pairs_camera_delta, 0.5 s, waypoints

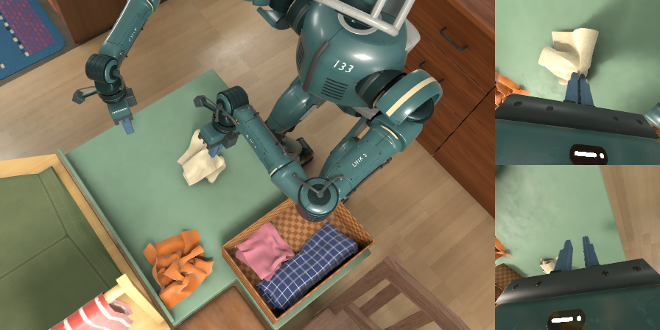R -320 -105 1280, 8 56 82, -37 -75 55, 20. L -90 -36 1287, -26 54 80, 75 -41 52, 2. Base. Camera 1212, 4 -42 -91

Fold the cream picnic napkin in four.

R: position x=+0 y=+0 z=+1 rotation rx=+0.1 ry=+0.0 rz=+0.0 | L: position x=+28 y=-10 z=+33 rotation rx=-6.3 ry=-8.0 rz=+3.2 grip=-2 | base forward=+0 left=+0 turn_left=+0.0
